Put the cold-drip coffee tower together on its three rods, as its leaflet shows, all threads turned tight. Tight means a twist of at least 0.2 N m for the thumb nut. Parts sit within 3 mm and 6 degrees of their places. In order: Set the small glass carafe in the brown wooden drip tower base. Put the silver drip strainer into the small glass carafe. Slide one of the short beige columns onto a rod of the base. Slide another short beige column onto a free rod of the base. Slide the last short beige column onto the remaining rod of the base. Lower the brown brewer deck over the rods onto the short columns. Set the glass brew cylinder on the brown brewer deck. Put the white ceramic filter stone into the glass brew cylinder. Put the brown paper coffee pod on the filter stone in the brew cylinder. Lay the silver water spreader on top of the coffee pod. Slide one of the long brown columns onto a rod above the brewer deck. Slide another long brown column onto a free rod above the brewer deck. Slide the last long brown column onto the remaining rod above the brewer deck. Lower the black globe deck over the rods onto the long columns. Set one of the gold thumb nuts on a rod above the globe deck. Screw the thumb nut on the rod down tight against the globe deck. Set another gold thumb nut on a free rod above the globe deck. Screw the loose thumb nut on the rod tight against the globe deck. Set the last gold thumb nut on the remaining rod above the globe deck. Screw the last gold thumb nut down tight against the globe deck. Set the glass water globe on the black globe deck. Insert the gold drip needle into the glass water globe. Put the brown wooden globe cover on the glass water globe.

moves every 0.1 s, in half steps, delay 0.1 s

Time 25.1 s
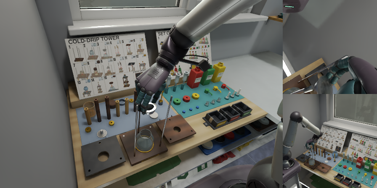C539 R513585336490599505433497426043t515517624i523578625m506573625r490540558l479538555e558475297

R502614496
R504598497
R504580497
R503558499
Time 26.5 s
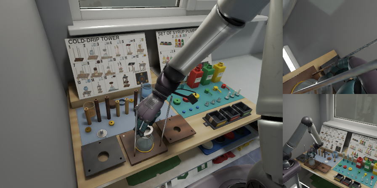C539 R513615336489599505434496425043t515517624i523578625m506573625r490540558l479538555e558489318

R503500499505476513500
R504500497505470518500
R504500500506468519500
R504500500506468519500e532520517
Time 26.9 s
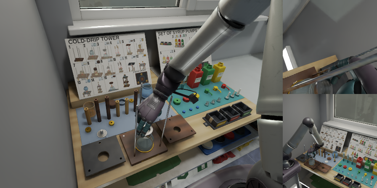C539 R513615336479598505446493416043t515517624i523578625m506573625r490540558l479538555e560491320

R503500499506472516500e540522517
R504500497505476513500
R503500499504480511500e531518513
R501500498503486508500
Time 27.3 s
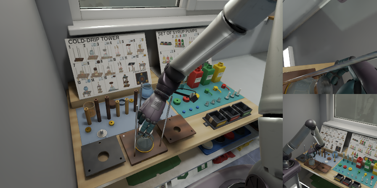C539 R513615336469595504462492408043t515517624i523578625m506573625r490540558l479538555e566494322

R501500498502490505500e524514510
hold
R501498498
hold
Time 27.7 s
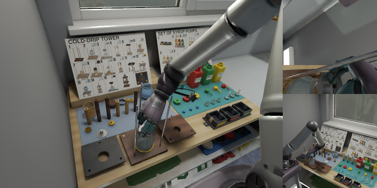C539 R513615336466594504468492406043t515517624i523578625m506573625r490540558l479538555e570496324

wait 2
R501504498
R501510498e511514510
R501514498e518520513
R501516498e520522514
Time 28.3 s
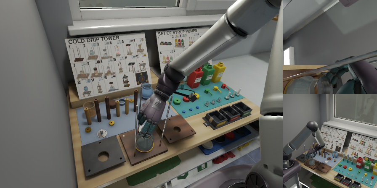C539 R513616336466594504468492406043t515517624i523578625m506573625r490540558l479538555e570497324

R501518498e518522513
R501520498e515524514
R501518498e516522512
R501514498e514518511
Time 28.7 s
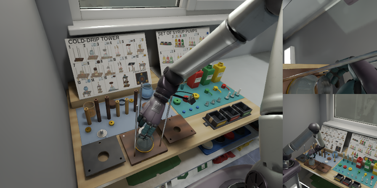C539 R513619336466594503468492406043t515517624i523578625m506573625r490540558l479538555e574501327

Re510512507
hold
Rm500498500
hold
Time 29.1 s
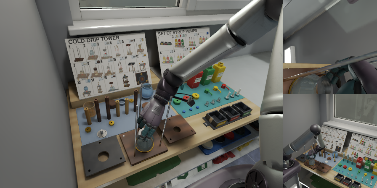C539 R513621336466594503468492406043t515517624i523577625m506573625r490540558l479538555e576503328

hold
Rt500505500i500497500m500499500
Rt500499500i500499500m500499500
Rt500498500i500502500m500502500
Rt500496500i500504500m500505500
Rt500493500i500509500m500512500r500500502l500500501
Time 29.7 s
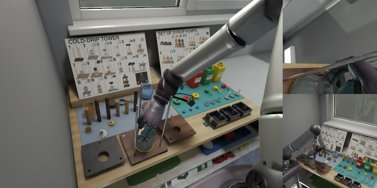C539 R513621336466594503468492406045t515515624i524578625m506573625r490540558l479538555e576503328

Ri500506500m500512500r500500504l500501503
Ri500502500m501507500r500499504
Rr500500502l500501503
R501494498r500500502
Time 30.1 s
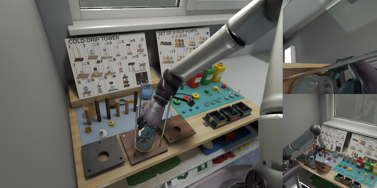C539 R513621336466594503468492406061t515509624i524585625m506585625r491540562l478538557e576503328

R501488498r500500502e509498495
R501482498l501500501e515496492
R501480498r500500502e520498492
R500482500e514498494
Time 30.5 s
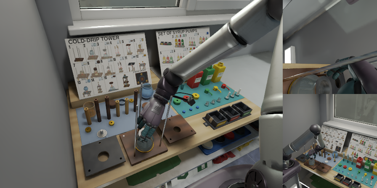C539 R513620336466594504468492406062t515508624i524585625m507585625r491540564l479539559e577503327

Rr499500502
hold
hold
R501478498t500507500i500494500m500494500
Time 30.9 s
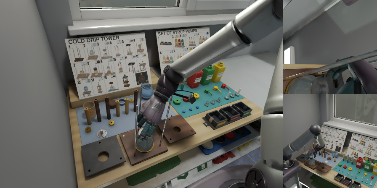C539 R513617337466594504468492406062t515508624i524585625m507585625r490540566l479539559e579502326

R501454498t500513500i500488500m500488500
R501422498i500489500m500488500
R502400496t500503500i500499500m500499500r500501500
R502382496t500501500i500498500m500497500
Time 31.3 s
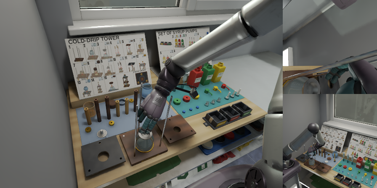C539 R513608337466594504468492406039t515520624i524574625m507574625r490540566l479539559e579498323

R501374498t500501500i500498500m500499500
R499370497t501506499i500495499m500495499r500500498l500501498
R499370497t500501500i500499500m499500500r501500500l500501500e484442423
R499378497497504501500t500505500i500498500m500498500r500500499l500500499e482448427
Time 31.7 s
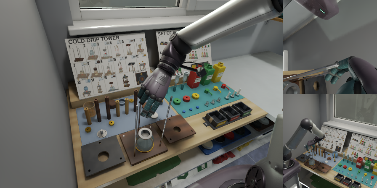C539 R513586336466594504468492406034t515522624i524571625m507572624r490540565l479539558e579486309

R497390501496512498500t500500501i500500501m500500501r500500501l500500501
R496408505493524497500t500499500i500501500
R490424511489534495500
R482444523487538494500
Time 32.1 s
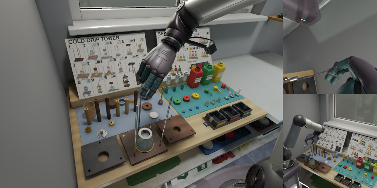C539 R513568337468595504459490409034t515522624i524572625m506572625r490540566l478539559e576477297

R474460534486540493500t500499500
R467482544486540493500
R464498547487542494500
R462512546487542494500
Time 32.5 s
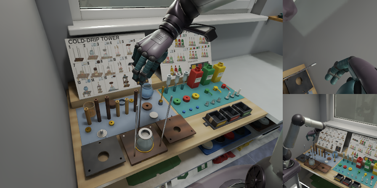C539 R508561343473596503438485423036t515521624i524572625m506572625r490540566l478539559e574476295

R464520547487542494500
R465526545487542494500
R467530546489542495500
R467532542490540493500
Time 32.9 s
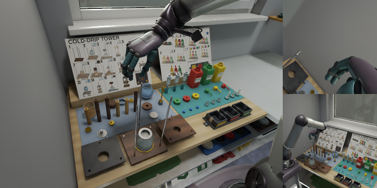C539 R501565352478598501420483443036t515521624i524572625m506572625r490540566l478539559e572479302

R467532540490540493500
R467534540488540492500
R469536541487542494500
R469536541487542494500
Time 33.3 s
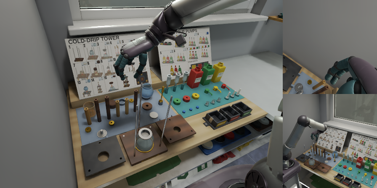C539 R496571360483598499408483466036t515521624i524572625m506572625r490540566l478539559e570482307

R469536541489542495500
R469538541490540493500
R470540539488540492500
R470542539488540492500
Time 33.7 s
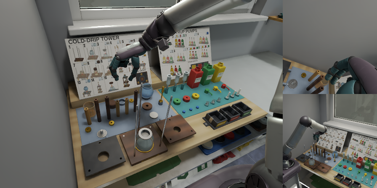C539 R490578367486599495401486492036t515521624i524572625m506572625r490540566l478539559e566485312

R471542537487542494500
R472542535489542495500
R475544533490542493500
R479548530488540492500
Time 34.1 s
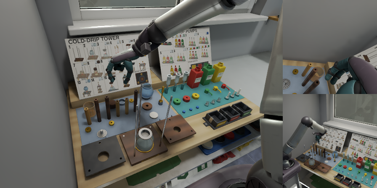C539 R485586374488599490402490518036t515521624i524572625m506572625r490540566l478539559e560488317

R481554526488538492500
R487566518491532496500
R494578508495522497500
R502580501498512499500
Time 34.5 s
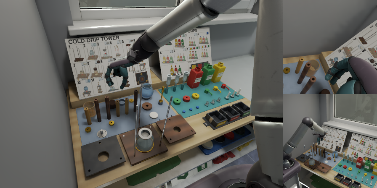C539 R481597378490598486408496539036t515521624i524572625m506572625r490540566l478539559e554492321

R503574499
R503556499
R501540498
R501520498
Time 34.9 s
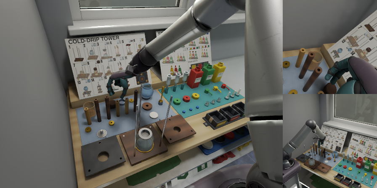C539 R482609378490598485410497543036t515521624i524572625m506572625r490540566l478539559e554499328

hold
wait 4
R503500499
hold
hold
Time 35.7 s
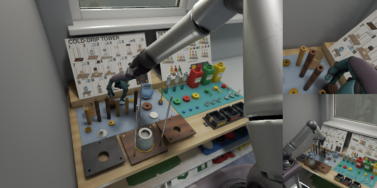C539 R482612378490598486410497543036t515521624i524572625m506572625r490540566l478539559e555501329

R503512499t500504500i500496500m500495500
R503524499
R503536499t500504500i500496500m500495500
R503538499498500499500t500504500i500496500m500495500
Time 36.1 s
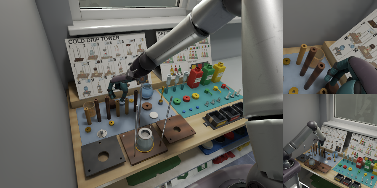C539 R482613379490598486410497543030t515524624i524570625m506568625r490540566l478539559e555502330

R503532499i500496500m500495500
R501524498t500503500i500496500m500495500
R501512498t500503500i500496500m500495500
Rt500504500i500496500m500495500
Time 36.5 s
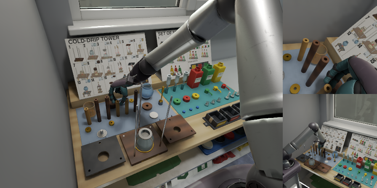C539 R482620379490598485410498543020t515528624i524564625m506562625r490540566l478539559e555506333

Rt500504500i500495500m500495500
Rt500504500i500495500m500494500
Rt500501500i500495500m500494500
Rt500499500i500501500m500494500
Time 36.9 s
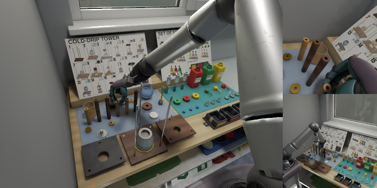C539 R482620379490598485410497543011t515531625i524560626m506555626r490540566l478539559e555507333

Rt500507498i499497499m500498498
Rt501512497i499496498r500500498l501500497
hold
Rt501508498i499495498l501499498
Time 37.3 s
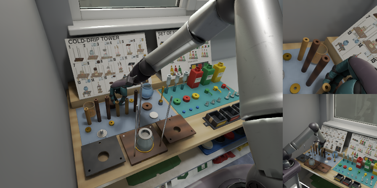C539 R482620379490598485410497543008t515534624i524560626m506553625r490540565l479539558e555507333

Rt501506498i499494498l500499498
Rl500499498
Rt502506498m500500501
hold
hold
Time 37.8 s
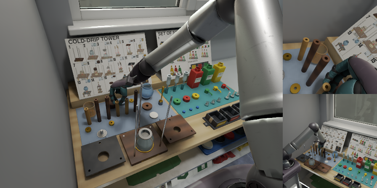C539 R482620379490598485410497543008t515534624i524560625m506553625r490540564l479538555e555507333

hold
hold
R501480498
R501456498e489468477
R503426499
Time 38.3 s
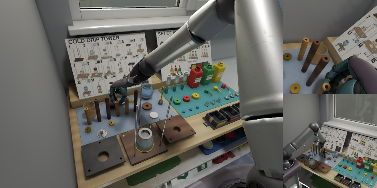C539 R482620379490598485410497543008t515534624i524560625m506553625r490540564l479538555e555506333

R504404497
R509388491500498500500
R514382485498496499500
R522382477497496501500
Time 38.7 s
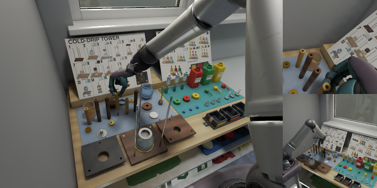C539 R482605378490598485409497542008t515534624i524560625m506554625r490540564l479538555e554496325

R527382471497496501500
R534384466497496501500
R538386463497496501500
R542390458497496501500
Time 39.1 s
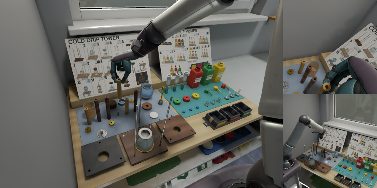C539 R487584374490598484408497540008t515534624i524560625m506554625r490540564l479538555e556484312

R543392457497496501500
R545394453
R548396452497496501500
R549396450496496500500
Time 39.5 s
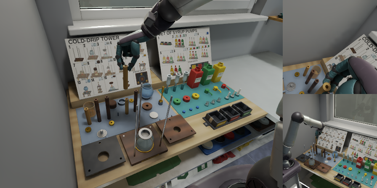C539 R493567367490598483408497538008t515534624i524560625m506554625r490540564l479538555e559475297

R551400449496496500500
R549408448
R549424450497496501500
R539464461
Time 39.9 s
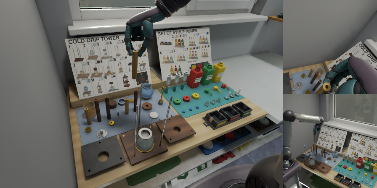C539 R503547357490598481407498537008t515534624i524560625m506554625r490540564l479538555e560469281

R528504474
R515528487498498499500
R507530495
R504518497
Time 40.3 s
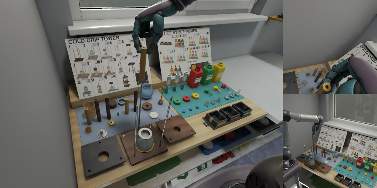C539 R508543352490598480407498535008t515534624i524560625m506554625r490540564l479538555e560468274

R502508496
hold
hold
hold
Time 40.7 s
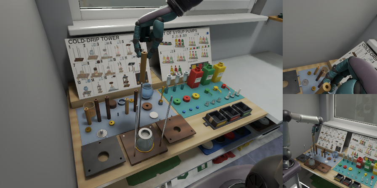C539 R508547352491597480406498535008t515534624i524560625m506554625r490540564l479538555e560468275

R501506503
R500510504
R501510503
R502506501
R501506498
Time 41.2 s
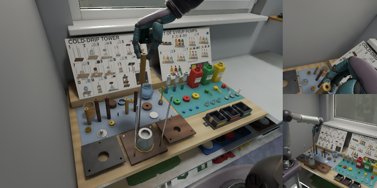C539 R508548352491597480406498535008t515534624i524560625m506554625r490540564l479538555e560468276

R501510498
R501514498
R504514497
hold
